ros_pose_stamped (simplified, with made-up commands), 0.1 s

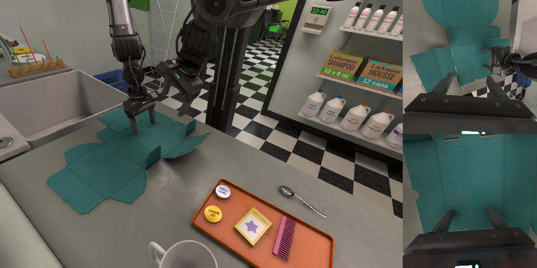R 498 -57 16, 0 13 -99, 100 0 0, 80. L 508 95 184, -3 -38 -92, -23 -90 38, 80. Base. Camera 914 422 475, -69 -37 -62, -53 84 9
right_pose: {position: {x: 0.4981, y: -0.0566, z: 0.0157}, orientation: {x: -0.707, y: -0.704, z: -0.046, w: 0.046}}
right_gripper: {position: 0.0799}
left_pose: {position: {x: 0.5075, y: 0.0954, z: 0.1844}, orientation: {x: 0.974, y: -0.115, z: 0.007, w: 0.194}}
left_gripper: {position: 0.0800}
base: {forward: 0.0000, left: 0.0000, turn_left: 0.000}

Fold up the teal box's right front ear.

right_pose: {position: {x: 0.4975, y: -0.0568, z: 0.0020}, orientation: {x: -0.707, y: -0.704, z: -0.048, w: 0.048}}
right_gripper: {position: 0.0800}
left_pose: {position: {x: 0.5060, y: 0.0764, z: 0.1769}, orientation: {x: 0.955, y: -0.240, z: 0.015, w: 0.173}}
base: {forward: 0.0000, left: -0.0001, turn_left: 0.000}
